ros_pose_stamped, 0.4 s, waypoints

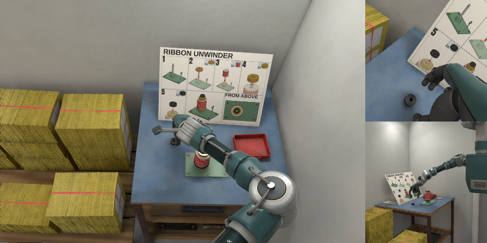R 648 -199 898, 1 11 -99, 100 6 2, 53, tips 15 13 124, 24 81 125, 6 81 125, -10 41 62, -22 39 56. Base. Camera 86 -192 1821, 56 -2 -83, 1 -100 4
pose: {position: {x: 0.6481, y: -0.1987, z: 0.8977}, orientation: {x: -0.686, y: -0.726, z: -0.044, w: 0.034}}
gripper: {position: 0.0528}
thumb: {thumb_x: 0.0146, thumb_y: 0.0130, thumb_z: 0.1239}
index: {index_x: 0.0243, index_y: 0.0809, index_z: 0.1252}
middle: {middle_x: 0.0060, middle_y: 0.0808, middle_z: 0.1246}
ring: {ring_x: -0.0101, ring_y: 0.0410, ring_z: 0.0621}
little: {little_x: -0.0216, little_y: 0.0390, little_z: 0.0564}
base: {forward: 0.0000, left: 0.0000, turn_left: 0.000}

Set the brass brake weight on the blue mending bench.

pose: {position: {x: 0.6156, y: -0.2288, z: 0.9523}, orientation: {x: -0.835, y: -0.524, z: -0.147, w: 0.085}}
gripper: {position: 0.0538}
thumb: {thumb_x: 0.0147, thumb_y: 0.0121, thumb_z: 0.1239}
index: {index_x: 0.0233, index_y: 0.0809, index_z: 0.1252}
middle: {middle_x: 0.0060, middle_y: 0.0809, middle_z: 0.1246}
ring: {ring_x: -0.0101, ring_y: 0.0411, ring_z: 0.0650}
little: {little_x: -0.0207, little_y: 0.0390, little_z: 0.0595}
base: {forward: -0.0001, left: -0.0001, turn_left: 0.000}
